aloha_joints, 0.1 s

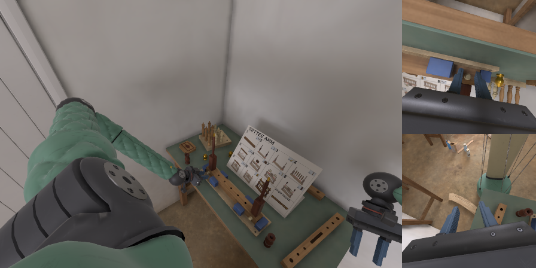R joints 87 34 -108 105 113 -100 47, 590 -131 248, -62 -26 -74, -39 92 0, 46. L joints 27 83 -83 115 -44 -34 122, 553 522 35, 83 -10 -55, 12 99 0, 26. Torso joints 822. Base. Camera 120 69 834, 53 59 -62, 74 -67 0
[0.471, 1.440, -1.446, 2.002, -0.768, -0.589, 2.123, 0.24, 1.512, 0.601, -1.889, 1.839, 1.965, -1.741, 0.824, 0.41, 0.822, 0.000, 0.000, 0.000]

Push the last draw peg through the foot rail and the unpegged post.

[0.463, 1.444, -1.446, 2.004, -0.783, -0.593, 2.135, 0.24, 1.512, 0.601, -1.889, 1.838, 1.965, -1.741, 0.824, 0.41, 0.822, 0.000, 0.000, 0.000]
